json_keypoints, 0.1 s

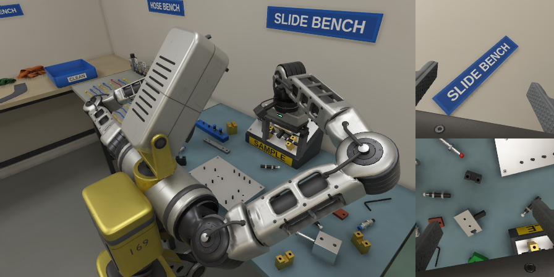R 391 -101 219, 0 0 -100, 0 100 0, 110. L 428 239 411, 65 -65 40, -4 -55 -83, 110. Base. Camera -136 -461 659, 49 67 -55, 78 -62 -6
{"right": {"points": [390.6, -101.2, 339.1, 390.6, -166.1, 219.0, 390.9, -36.1, 219.1]}, "left": {"points": [350.5, 316.6, 362.3, 425.4, 202.6, 356.6, 430.5, 274.8, 464.6]}, "base": [0.0, 0.0, 0.000]}

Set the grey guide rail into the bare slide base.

{"right": {"points": [390.8, -101.1, 339.3, 390.7, -166.1, 219.3, 390.9, -36.1, 219.4]}, "left": {"points": [349.9, 308.7, 358.9, 416.5, 189.6, 359.4, 392.3, 247.4, 473.2]}}
